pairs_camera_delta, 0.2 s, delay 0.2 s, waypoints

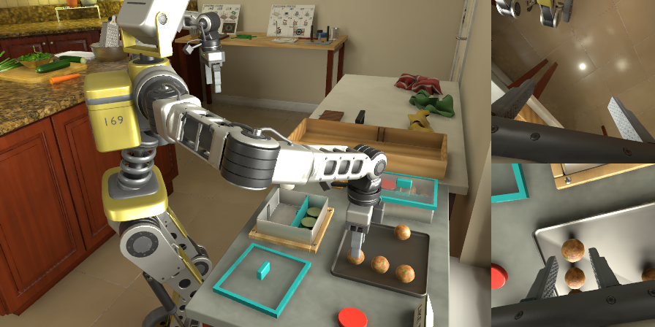R 252 183 908, 4 89 45, 41 -43 81, 46. L -114 -278 1416, 4 89 45, -32 -42 85, 110. Base. Camera 637, -4 -89 -45

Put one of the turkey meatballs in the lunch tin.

R: position x=+0 y=+16 z=+8 rotation rx=-0.1 ry=-0.1 rz=-0.3 | L: position x=+1 y=+0 z=+0 | base forward=+1 left=+0 turn_left=+0.0
